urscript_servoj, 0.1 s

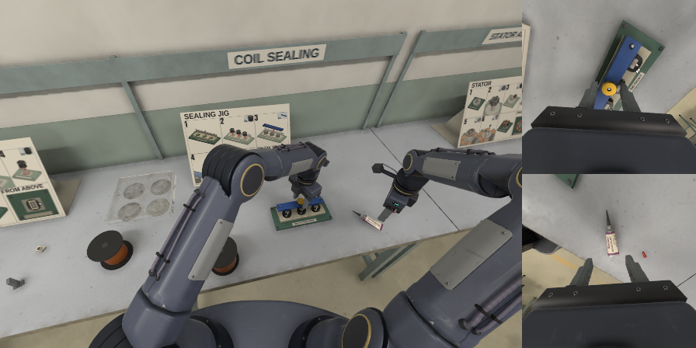R joints 29 29 4 95 -26 50 -62, 443 -414 107, 0 0 -100, 80 -60 0, 60. L joints -37 74 -2 57 -16 62 -11, 514 -147 63, -1 0 -100, -83 -56 0, 41. Torso joints 530. Base. Head 0 49. Camera 52 -2 741, 66 0 -75, 0 -100 0
servoj([0.4977, 0.5068, 0.0709, 1.6594, -0.4584, 0.8772, -1.0818]) # right
rq_move(115) # right
servoj([-0.6449, 1.2953, -0.0354, 0.9919, -0.2769, 1.0898, -0.1864]) # left
rq_move(160) # left
set_torso([0.530])
set_base([0.000, 0.000, 0.0000])
set_head([-0.0004, 0.8517])

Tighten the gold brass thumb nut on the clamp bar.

servoj([-0.6736, 1.2967, -0.0915, 0.9969, -0.2199, 1.0740, 0.0599]) # left
set_head([-0.0031, 0.8515])
